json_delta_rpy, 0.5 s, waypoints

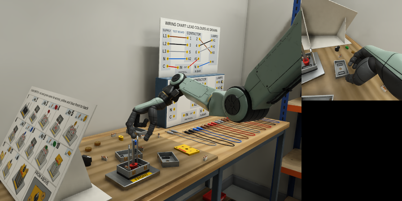R 690 198 86, -23 27 -94, 53 84 11, 31, tips 19 31 149, 31 81 150, 8 82 150, -13 49 80. Base. Camera -166 519 399, 90 -38 -19, -39 -92 2

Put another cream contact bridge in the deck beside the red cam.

{"arm": {"position": {"x": 23.0, "y": -15.0, "z": -43.9}, "rotation": {"roll": -0.2, "pitch": -0.6, "yaw": 1.6}, "thumb": {"thumb_x": 0.1, "thumb_y": -0.2, "thumb_z": 0.0}, "index": {"index_x": 0.0, "index_y": -0.1, "index_z": 0.0}, "middle": {"middle_x": -0.1, "middle_y": -0.4, "middle_z": -0.1}, "ring": {"ring_x": 0.0, "ring_y": 0.0, "ring_z": 0.1}}}
